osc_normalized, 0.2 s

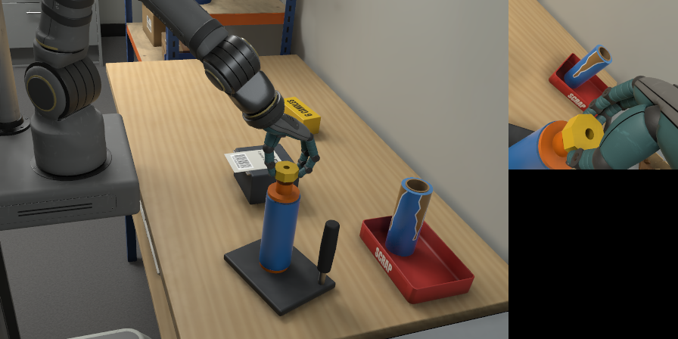R 393 -263 221, -1 0 -100, 100 -8 -1, 33, tips 12 16 104, 20 62 105, 5 62 105. Base. Camera 71 -968 707, 30 79 -54, 95 -30 8

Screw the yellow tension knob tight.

[-0.002, 0.003, 0.000, 0.002, 0.002, -0.394, 0.52, -0.001, -0.047, 0.012, 0.005, 0.023, 0.004, 0.004, 0.021, 0.010, 0.000, 0.000, 0.000]
